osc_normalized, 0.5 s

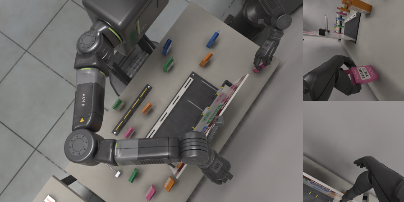R 540 -289 471, 0 0 -100, 100 0 0, 96, tips 15 -12 123, 21 106 124, 4 106 125, -13 107 122, -28 104 102. L 581 287 90, 62 -18 -77, 27 96 0, 54, tips 15 -12 124, 24 -81 126, 6 -81 126, -10 -40 66, -22 -39 60. Base. Camera 325 -340 1302, -8 11 -99, 81 59 0

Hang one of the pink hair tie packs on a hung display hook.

[0.002, 0.002, -0.001, 0.000, 0.000, 0.000, -1.00, 0.000, 0.000, 0.000, 0.000, 0.000, 0.000, 0.000, 0.000, 0.000, 0.000, 0.000, 0.000, 0.000, 0.000, 0.000, -0.096, -0.089, 0.233, 0.008, -0.008, 0.027, 0.26, 0.003, -0.060, -0.010, -0.001, 0.046, -0.006, 0.000, 0.043, -0.009, 0.001, 0.000, -0.023, 0.007, -0.004, -0.025, 0.000, 0.000, 0.000]
